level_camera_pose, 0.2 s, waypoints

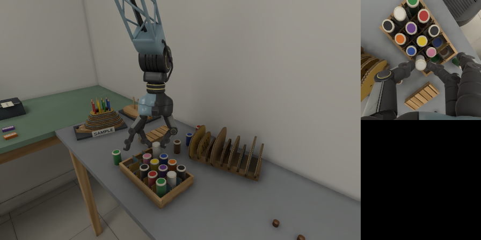R -78 373 556, -2 99 -16, -100 -2 -3, 24, tips 0 -25 176, 30 95 176, 0 22 178, -30 98 175. Base. Camera 477, 1 45 89, 100 -2 0
R481593389498599484400498497024t500500500i500500500m500500500r500500500 B500500500

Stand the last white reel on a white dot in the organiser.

R481599389499599484400498497009t500508497m500490497
